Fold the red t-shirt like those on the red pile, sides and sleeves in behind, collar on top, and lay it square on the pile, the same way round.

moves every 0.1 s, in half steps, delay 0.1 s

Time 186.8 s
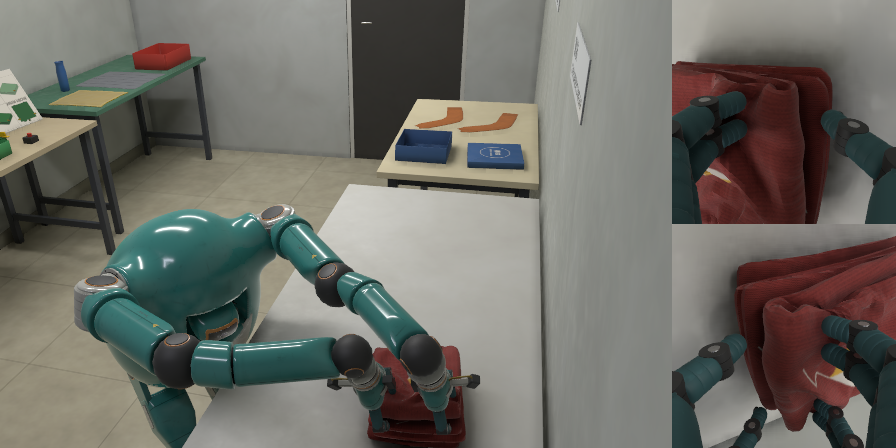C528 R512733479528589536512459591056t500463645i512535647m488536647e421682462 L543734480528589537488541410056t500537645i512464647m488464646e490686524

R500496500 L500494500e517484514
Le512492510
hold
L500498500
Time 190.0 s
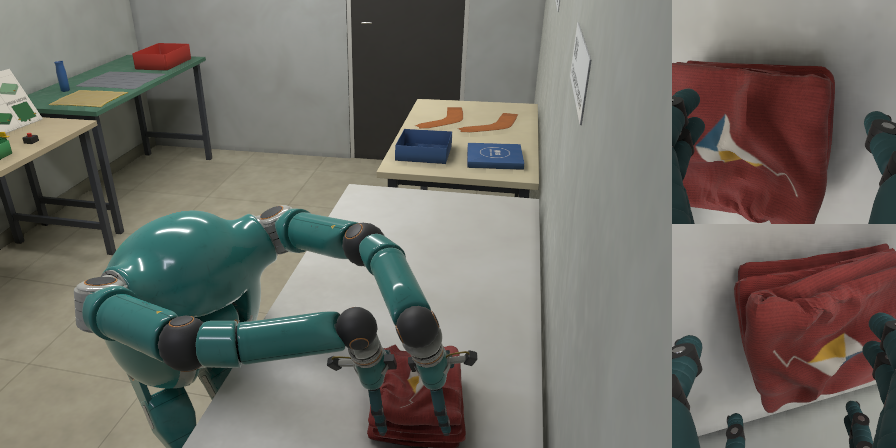C528 R511723480522593529513468594126t500427646i512571647m488570647e424676466 L542724482529592528488532406126t500573646i512429647m488430647e506670537

R490476512494498505500 L499470516491498501500m500497500
R488476517494498505500 L500472519493500502500
R485478521492498506500 L501472523494500500500t500501500
R482478524492498506500 L502472528492500500500
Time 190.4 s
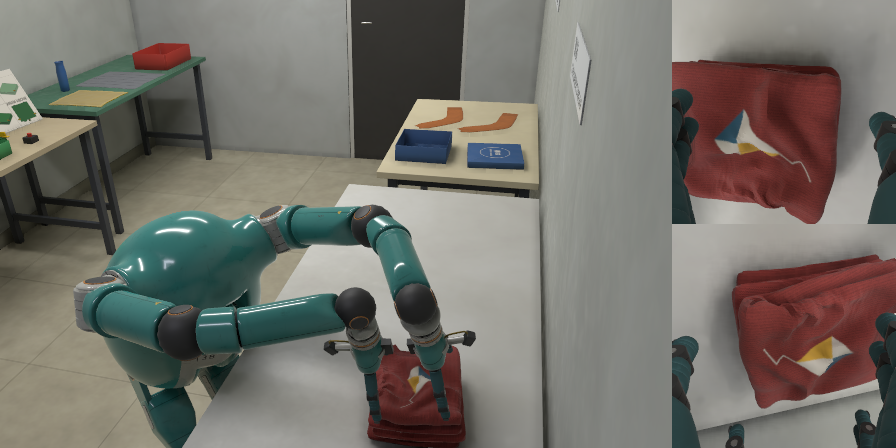C528 R508718483518595524513473595126t500425645i512575646m488574647e424671467 L542718486528593523488527404126t500575645i512426646m488426646e511663545

R479480527492498506500 L503472530492500500500
R478480531492500506500 L503472530492500500500
R478480531492500504500 L503472530492500500500
R478482531492498504500 L504474533494500500500
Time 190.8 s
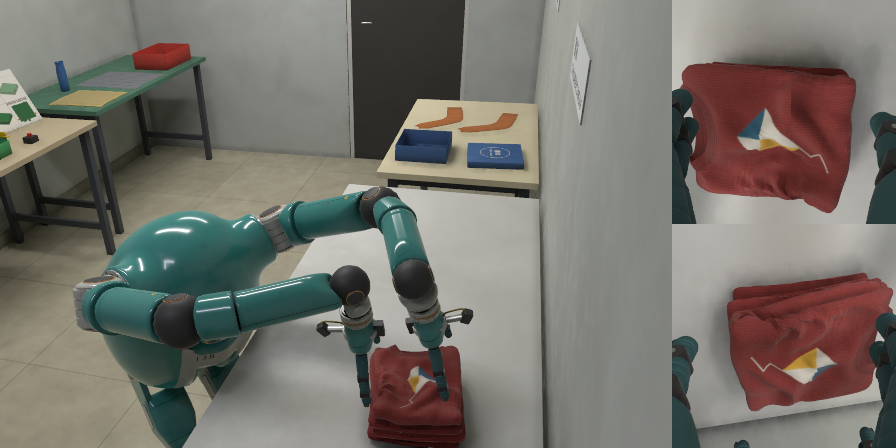C528 R504713489514597519514479597126t500425645i512575646m488574647e423666468 L542712492529594516488520403126t500575645i512426646m488426647e516657555

R478484529494498506500 L502476532493500502500
R479484527494498506500 L503476530491500501500
R479486527492498506500 L503476530492500500500
R478488524492498506500 L501476530492500500500
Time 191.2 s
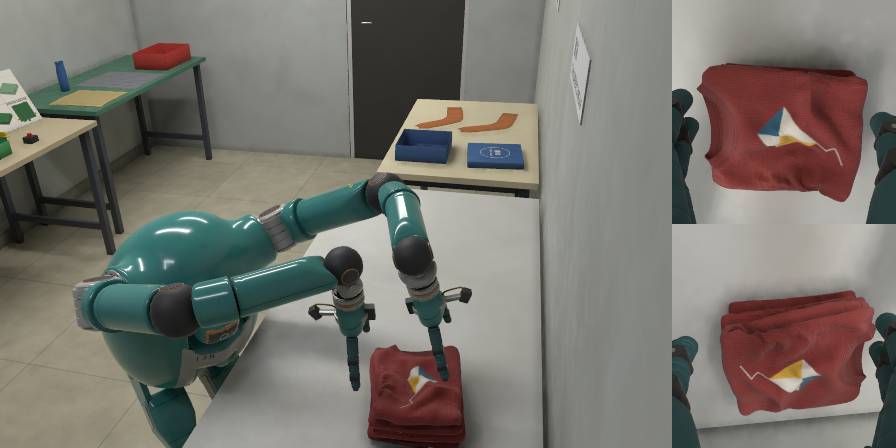C528 R499710495510599514513485598126t500425645i512575646m488574647e422661470 L543707499529595511488514402126t500575645i512426646m488426647e520653566

R478488523492498506500 L501480530494500500500
R478490523494500506500 L501482530494500500500
R478490523494500506500 L502482528492500500500
R479492521492498506500 L502482528492498500500
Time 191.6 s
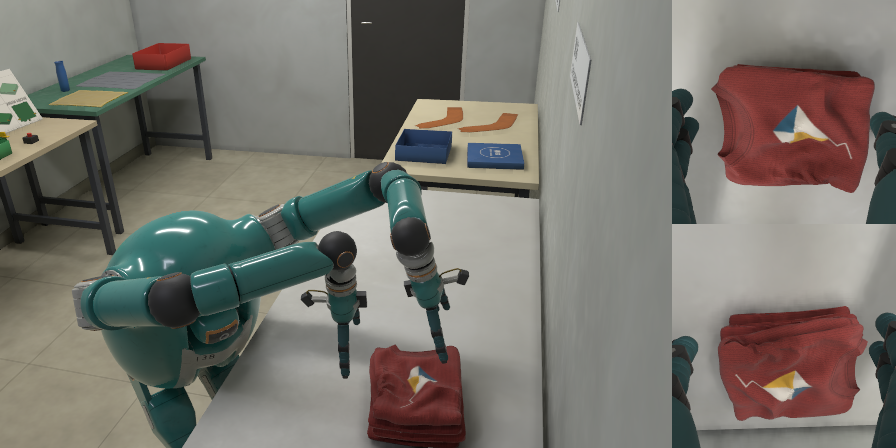C528 R495707500506599508513491599126t500425645i512575646m488574647e421657472 L543702505529595505488509401126t500575645i512426646m488426647e522651575

R479492519492498506500 L500484525492498500500
R481494519492498504500 L501486523491500501500
R482494517494498505500 L502488521493500502500
R485494514494500506500 L500490521494500500500
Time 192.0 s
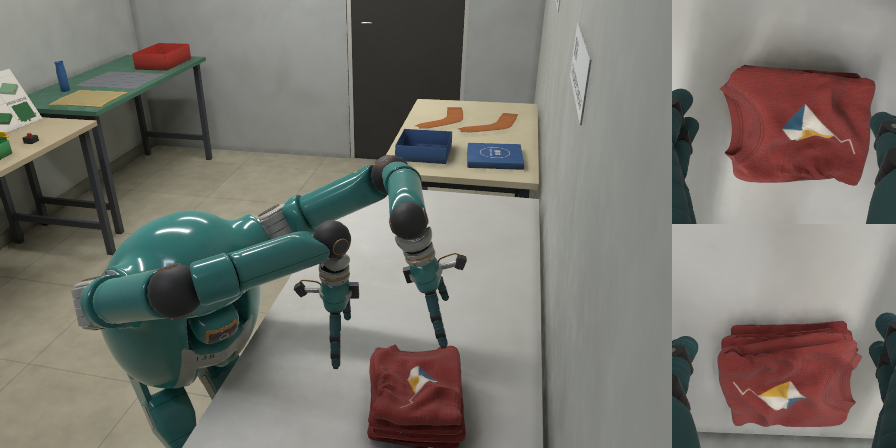C528 R490706505502600502512497599126t500425645i512575646m488574647e421654474 L543699510529596499489502401126t500575645i512426646m488426647e524650584

R491498510
L501498504
hold
hold
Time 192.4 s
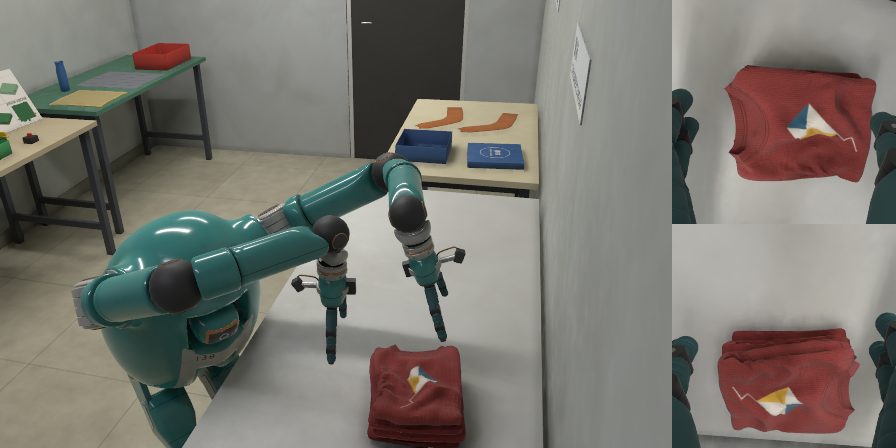C528 R489705506500600500512500599126t500425645i512575646m488574647e422652475 L543698513529595497489500401126t500575645i512426646m488426647e525651588

L495504496501514503500t500496500i500505500m500504500e497496501
L488508492505530504500t500488500i500512500m500512500
L487510489505534504500t500488500i500512500m500511500
L485514489505534504500t500490500i500511500m500511500
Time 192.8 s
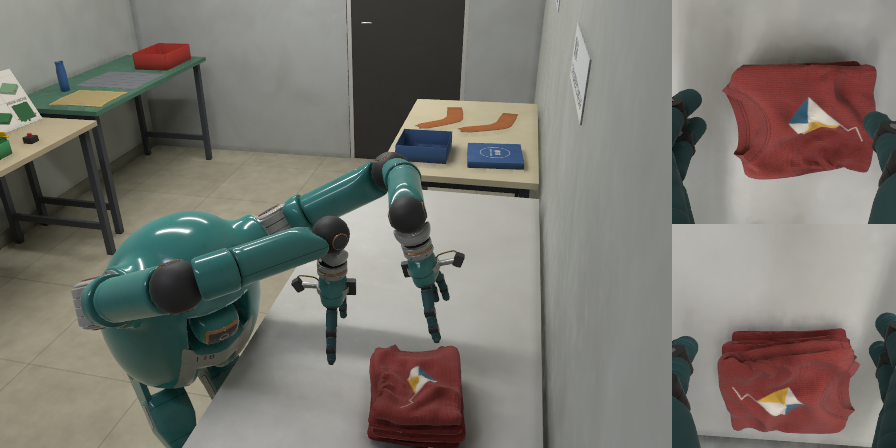C528 R489705506500600500512500599126t500425645i512575646m488574647e422652475 L542699511527596495475502403115t500567646i512435647m488435647e524650588

L485516489507534504500t500493500i500511500m500511500
L485516487507536504500t500494500i500511500m500511500
L483516486505536506500t500495500i500504500m500509500
L485518487505534506500t500494500i500504500m500504500
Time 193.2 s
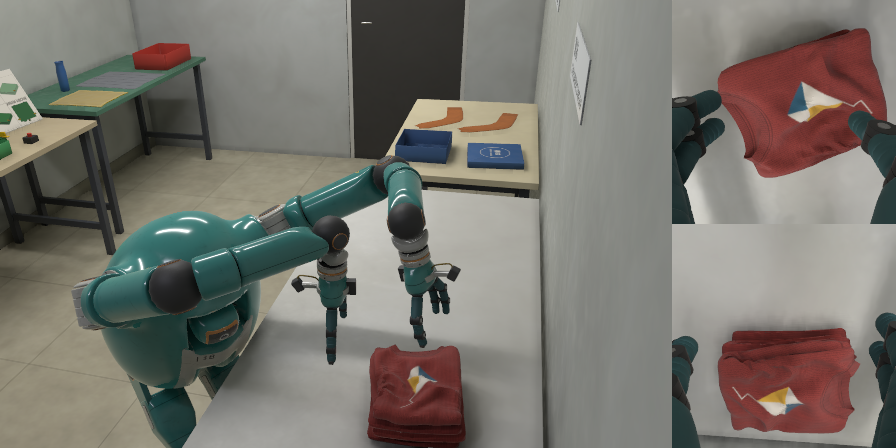C528 R489705506500600500512500599126t500425645i512575646m488574647e422652475 L538702509522597493451505413093t500557646i512448647m488448647e525652587

L485520489505534504500t500495500i500500499m500499500
L485522487505534504500i500507500m500505500
L487522488507534504500t500500499i500502500m500501500
L491524489507534504500t500499500i500503501m500501500e500504487
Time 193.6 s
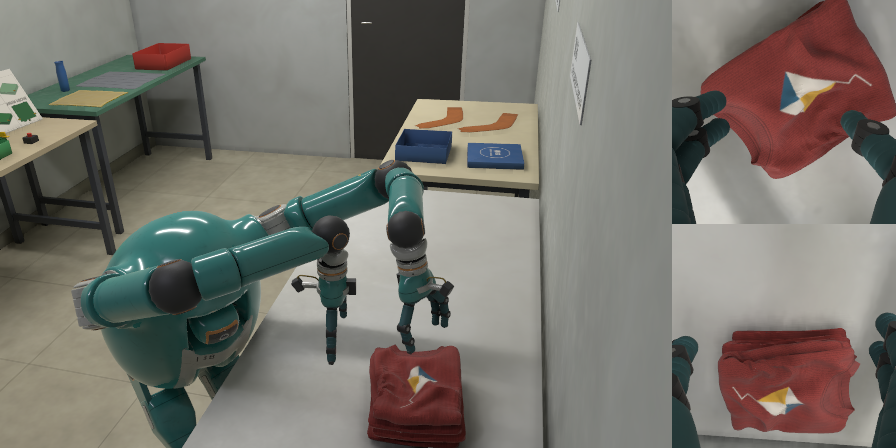C528 R489705506500600500512500599126t500425645i512575646m488574647e422652475 L535706506517598492430506429084t500552646i512451646m488451647e526654585

L491524489505534504500t500487500i500509500m500508500
L491524489505534506500t500498500i500499500m500499500
L493528487505534506500
L493530487505534504500
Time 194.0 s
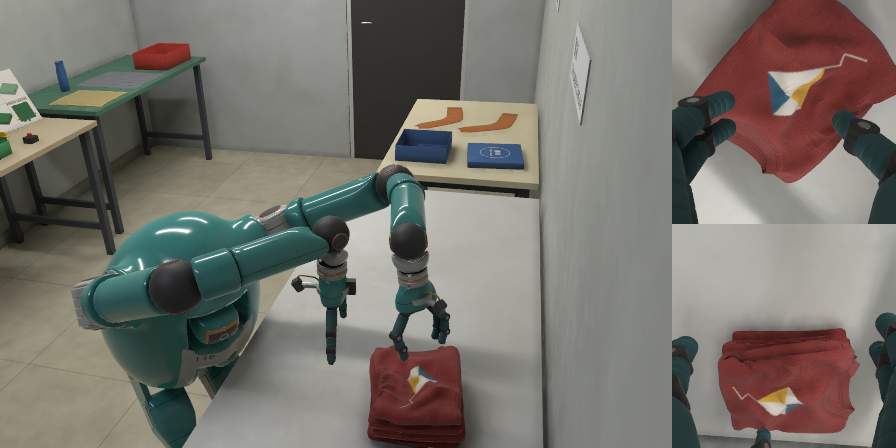C528 R489705506500600500512500599126t500425645i512575646m488574647e422652475 L533712503511599492414506449075t500547646i512455647m488454647e527656583

L493530489507534504500
L495528490507534504500
L496530492505534504500
L495530494505534504500
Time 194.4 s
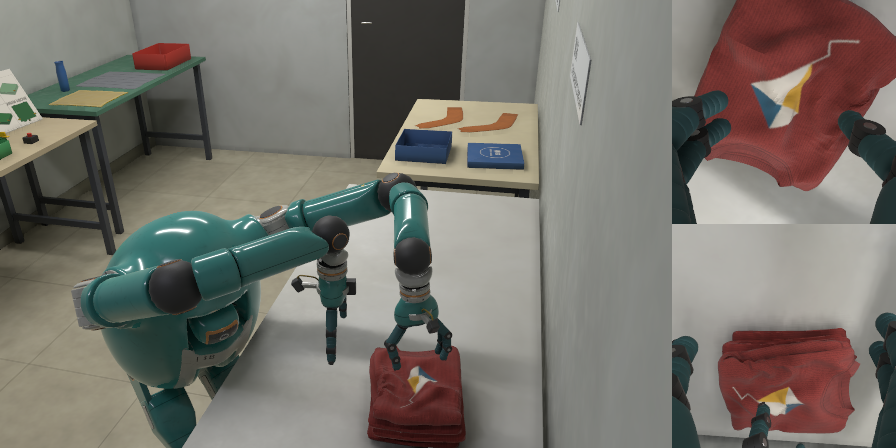C528 R489705506500600500512500599126t500425645i512575646m488574647e422652475 L531718501506600495404505474082t500550646i512451647m488451647e527660579

L497528495505532504500
L499526496505534506500
L499526497505534506500
L501524498505532504500e500508487
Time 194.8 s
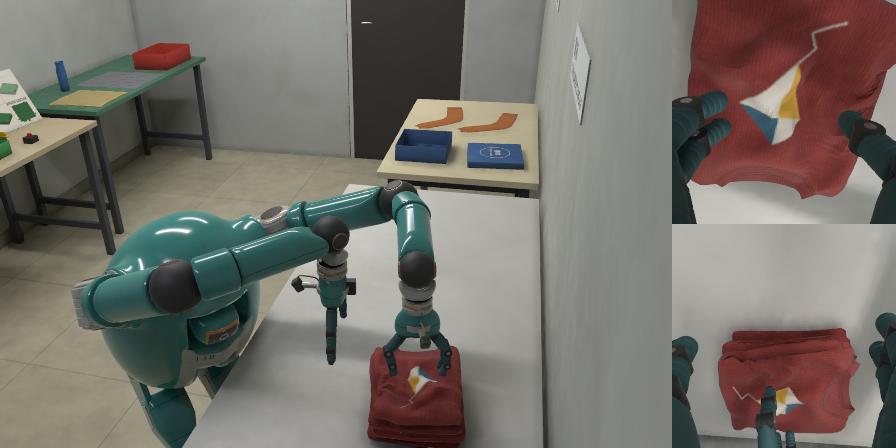C528 R489705506500600500512500599126t500425645i512575646m488574647e422652475 L531724500502600498400502499082t500550646i512451647m488451647e528664576

L501524498504520501500
L499522497
L500522500
L500518500500500500500
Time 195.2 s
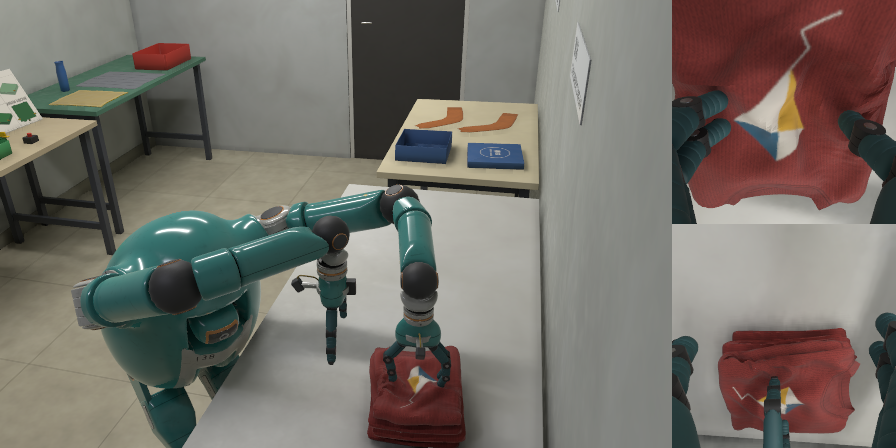C528 R489705506500600500512500599126t500425645i512575646m488574647e422652475 L530729500500600500401500511082t500550646i512451647m488451647e528665574

L500510500
hold
L500500500
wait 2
L500504500
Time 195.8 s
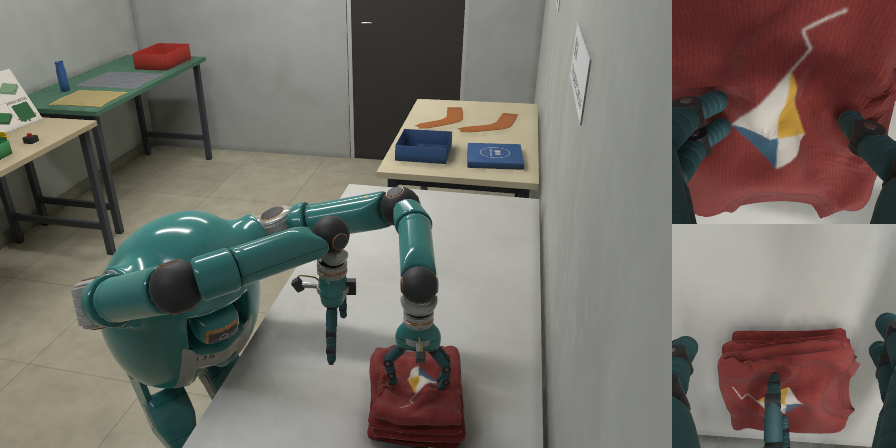C528 R489705506500600500512500599126t500425645i512575646m488574647e422652475 L530731500500600500401500511082t500550646i512451647m488451647e529667574

L500510500
L500514500
L500514500
hold
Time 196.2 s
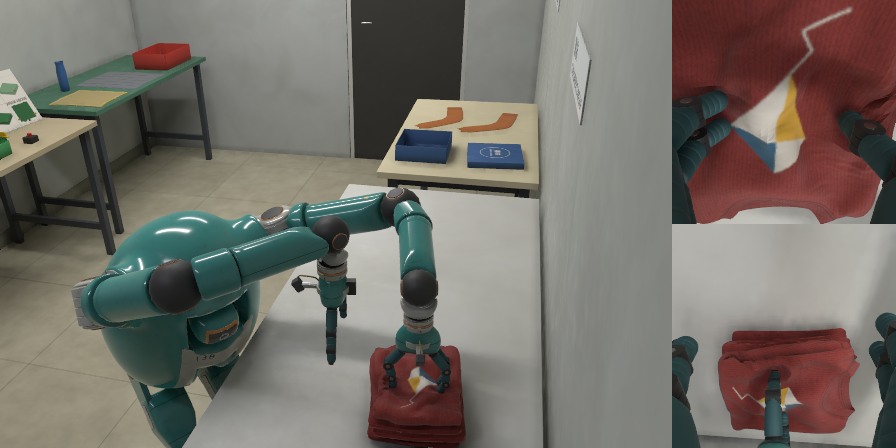C528 R489705506500600500512500599126t500425645i512575646m488574647e422652475 L530733500500600500401500511082t500550646i512451647m488451647e529667574

hold
Lm500500499
hold
Lt500505500i500495500m500495500
L500502500t500515500i500487500m500485500
L497502501t500518499i500486500m500481499
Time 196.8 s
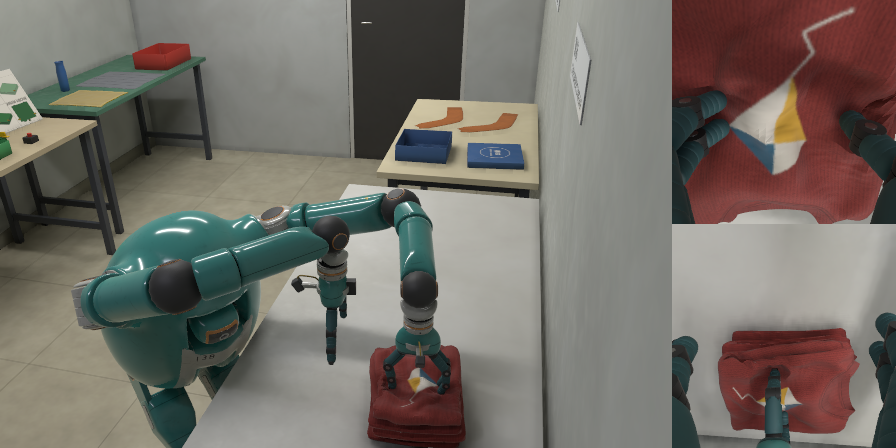C528 R489705506500600500512500599126t500425645i512575646m488574647e422652475 L530734500500600500401500511087t500553646i512449647m488448647e529668574

L497502501t500517497m500483498
L498502499t500511497m500489498
L498504499t500507498i500497499m500496499
Lm500499500
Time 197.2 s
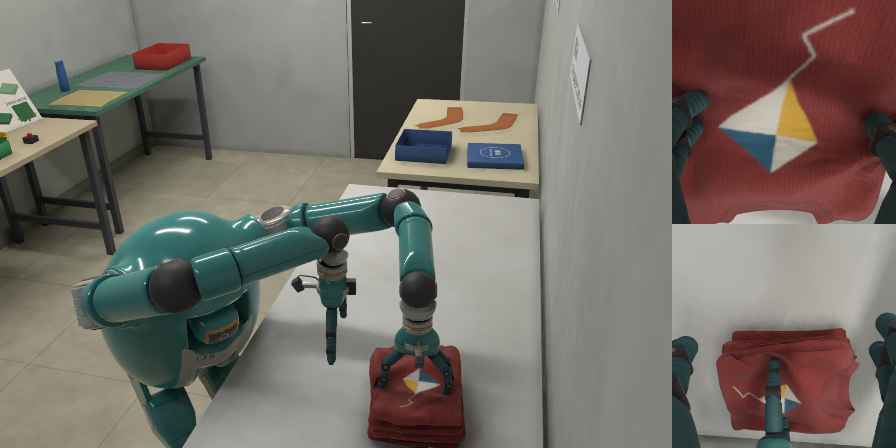C528 R489705506500600500512500599126t500425645i512575646m488574647e422652475 L530734500500600500401500511121t500571644i512437647m488430645e529668574

L497502501t500501500m500502501
L497502501t500499501i500498500m500503501
L498502499t500492503i500502501m500504502
L498502499t500487503i500506501m500508502
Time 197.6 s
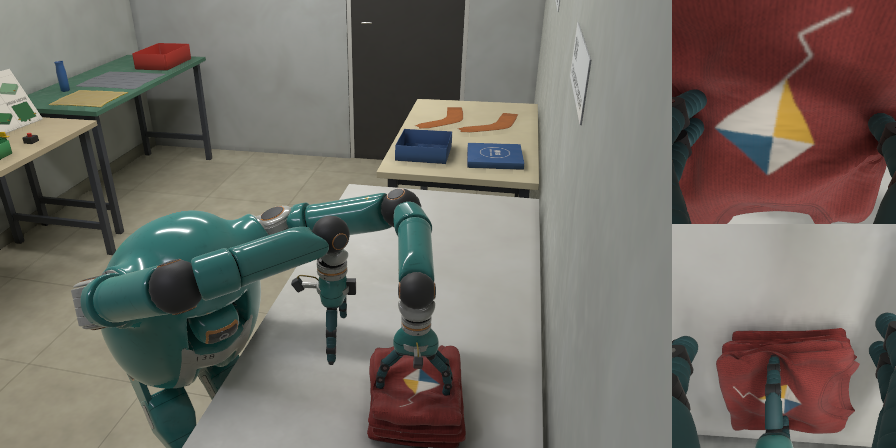C528 R489705506500600500512500599126t500425645i512575646m488574647e422652475 L529735500500600500401500511122t500572644i512435646m488431646e529668574

Lt500482504i500511502m500512503
Lt500480503i500514502m500515503
L500502500t500486502i500510501m500510502
Lt500494500i500505500m500505500
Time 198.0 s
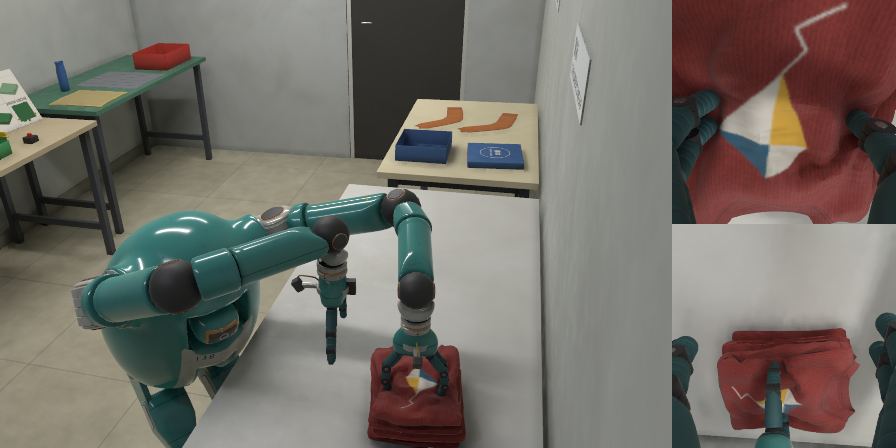C528 R489705506500600500512500599126t500425645i512575646m488574647e422652475 L529735500500600500401500511093t500554648i512446648m488442649e529668574

Lt500500499i500500499m500501499
Lt500502499
Lt500501499i500500499m500501499
Lt500501499i500501499m500502499
Lt500501499
L500500500
L500498500
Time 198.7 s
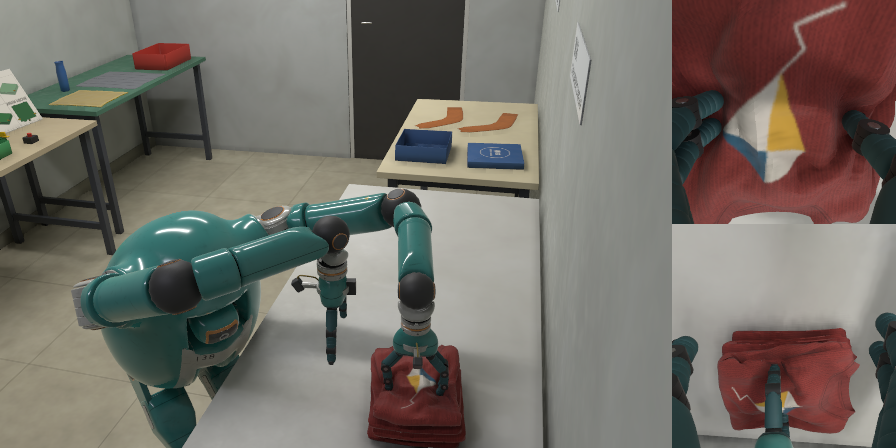C528 R489705506500600500512500599126t500425645i512575646m488574647e422652475 L529735500500600500401500511091t500554646i512448647m488444647e529668574

L500496500
L500496500
L500494500
hold
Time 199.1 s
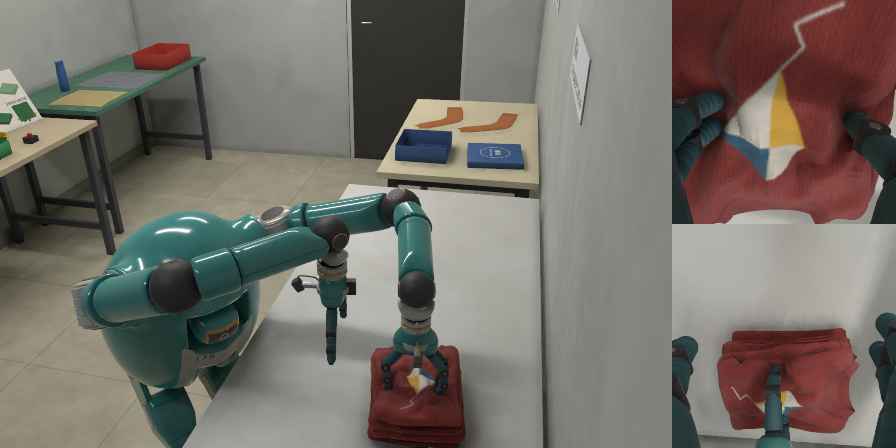C528 R489705506500600500512500599126t500425645i512575646m488574647e422652475 L529734500500600500401500511091t500554646i512448647m488444647e529668574

hold
hold
hold
L502484501
L503468499
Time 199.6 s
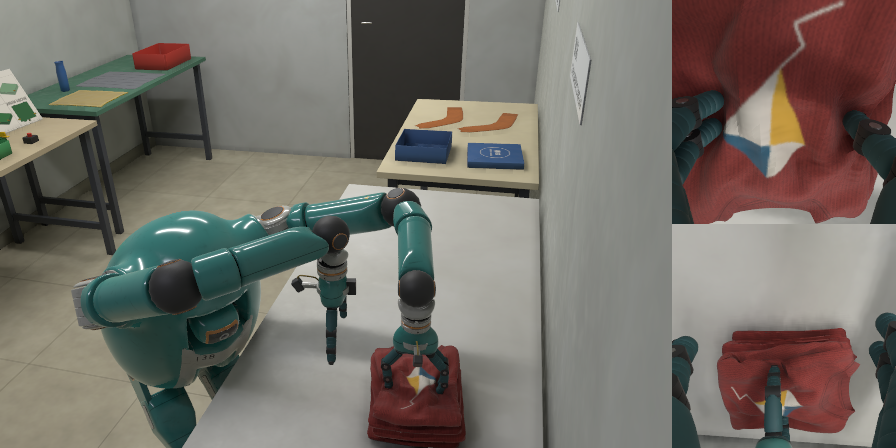C528 R489705506500600500512500599126t500425645i512575646m488574647e422652475 L529733500500600500401500511091t500554646i512448647m488444647e529667574

L503462497
L503462497t500509499i500490500m500494500
L505462497t500511499i500488500m500491500
L504466499
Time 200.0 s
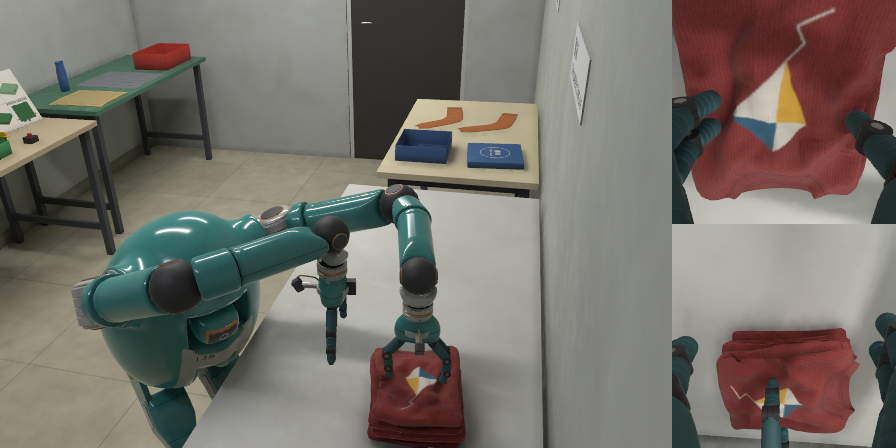C528 R489705506500600500512500599126t500425645i512575646m488574647e422652475 L530725500500600500401500511099t500559646i512443647m488441647e528665574

L503478499
hold
L500500500
hold
Lt500492501i500508500m500507500
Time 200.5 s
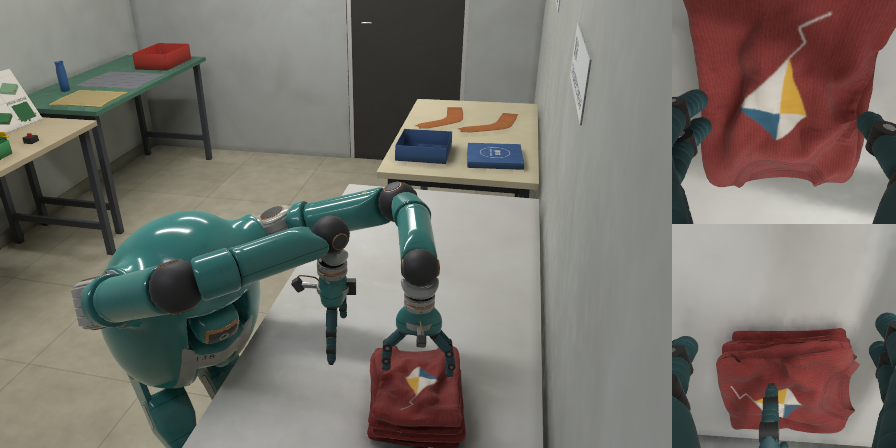C528 R489705506500600500512500599126t500425645i512575646m488574647e422652475 L531721499500600500401500511111t500565645i512437647m488436647e528663574

Lt500476504i500519503m500519503
Lt500476503i500519502m500519502
Lt500476501i500519501m500519501
Lt500480499i500519499m500519499
